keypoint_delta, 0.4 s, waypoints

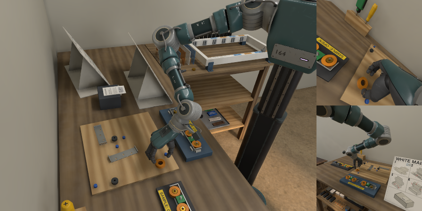R 41 697 590, 0 100 0, -94 1 -35, 46, tips 15 17 124, 24 78 125, 7 77 125, -10 40 66, -21 39 60. Base. Camera 754, 3 60 80, 100 -4 0

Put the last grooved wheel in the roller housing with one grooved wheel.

R500531500503499501495499498t500500500i499500500m500500500r500500500l500500500 B500500500
